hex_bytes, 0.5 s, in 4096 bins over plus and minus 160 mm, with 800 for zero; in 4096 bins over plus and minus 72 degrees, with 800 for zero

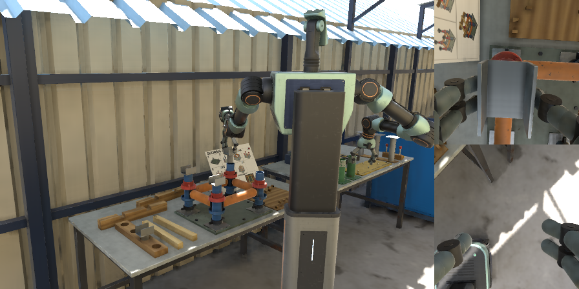R 785 508 1880, 1 96 29, 100 0 -3, 73, tips 0 -46 145, 12 45 147, -12 45 147. L 84 509 2127, 10 99 9, 67 0 -75, 45, tips 0 31 145, 12 -31 146, -12 -31 147. Base. Camera 827, 0 22 98, 100 -1 0

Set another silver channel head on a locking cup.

8008008008008008006BE8008008008008008008008008007E28078D2800800800C21800800800800800800800800800800800800
